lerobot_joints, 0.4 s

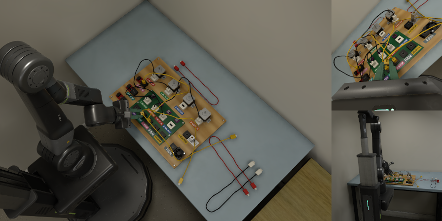R joints -12 23 135 47 -23 5, 379 -44 108, 64 -16 -75, -56 -76 -32, 13. Torso joints 431. Base. Camera 230 -498 1237, 20 32 -93, 74 -67 -7
{"j1.pos": -12.0, "j2.pos": 23.5, "j3.pos": 134.6, "j4.pos": 46.5, "j5.pos": -23.5, "j6.pos": 4.9, "grip.pos": 12, "t1.pos": 431.1, "forward.pos": 0.0, "left.pos": 0.0, "turn_left.pos": 0.0}

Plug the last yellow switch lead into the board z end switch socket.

{"j1.pos": -21.0, "j2.pos": 29.9, "j3.pos": 136.3, "j4.pos": 34.6, "j5.pos": -28.5, "j6.pos": -1.4, "grip.pos": 0, "t1.pos": 431.1, "forward.pos": 0.1, "left.pos": 0.0, "turn_left.pos": 0.0}
